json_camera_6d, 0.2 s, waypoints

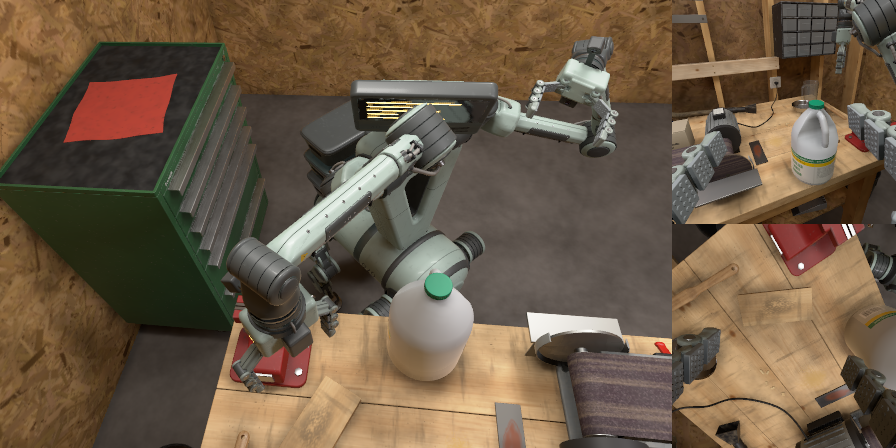R -62 197 657, 5 60 80, 78 -52 34, 116. L 418 -175 812, -47 76 -45, -88 -45 17, 116. Camera 1780, -6 -60 -80
{"right": {"position": [-0.062, 0.197, 0.657], "rotation": [-0.624, -0.601, 0.499, 0.779, -0.523, 0.344], "gripper": 0.116}, "left": {"position": [0.418, -0.175, 0.812], "rotation": [0.077, -0.477, -0.876, -0.879, -0.446, 0.166], "gripper": 0.116}}

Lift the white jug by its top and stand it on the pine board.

{"right": {"position": [-0.062, 0.193, 0.653], "rotation": [-0.624, -0.601, 0.499, 0.779, -0.523, 0.345], "gripper": 0.116}, "left": {"position": [0.417, -0.178, 0.808], "rotation": [0.077, -0.477, -0.875, -0.879, -0.446, 0.166], "gripper": 0.116}}
